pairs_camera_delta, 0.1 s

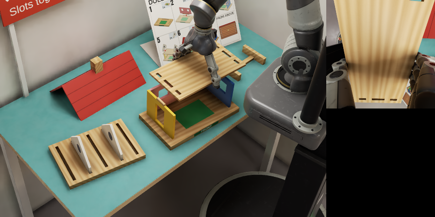R 129 -146 1872, -4 68 73, -62 -59 52, 152, tips 0 -98 172, 30 95 175, 0 95 175, -30 95 175. Camera 1443, 3 -70 -72

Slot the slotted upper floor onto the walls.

position x=-20 y=+32 z=-9 rotation rx=-0.4 ry=+0.1 rz=+0.6 thumb thumb_x=+0 thumb_y=+27 thumb_z=+9 index index_x=+0 index_y=-17 index_z=+6 middle middle_x=+0 middle_y=-13 middle_z=+5 ring ring_x=+0 ring_y=-14 ring_z=+5
